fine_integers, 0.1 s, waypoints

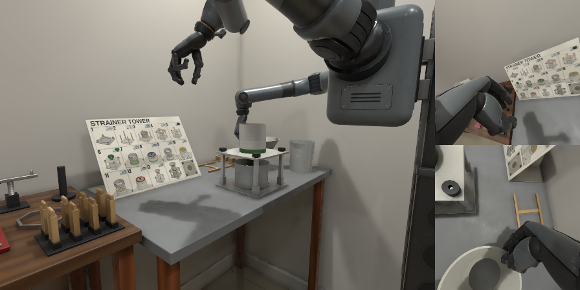R 586 -314 141, -49 -42 -76, 59 48 -65, 0, tips 16 40 123, 24 54 124, 6 52 124, -13 42 57. L 529 192 394, -2 1 -100, -89 -46 1, 26, tips 17 -25 123, 25 -67 125, 6 -68 124, -13 -40 66. Base. Camera -35 775 312, 60 -79 -15, -80 -61 0
58554,-31406,14115,-11591,-24481,9033,0,1645,4000,12284,2410,5380,12397,560,5224,12400,-1349,4214,5673,52863,19192,39396,-26852,16249,371,2571,1704,-2540,12328,2538,-6740,12459,560,-6782,12449,-1310,-4013,6646,0,0,0

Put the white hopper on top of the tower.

57573,-25837,18914,-13163,-23240,8545,0,2327,7704,10180,2310,3483,11424,560,3352,11220,-1332,4178,5690,52828,19172,39407,-26914,16096,379,2577,1692,-2491,12324,2578,-6810,12458,560,-6776,12453,-1318,-4025,6626,-20,-1,5
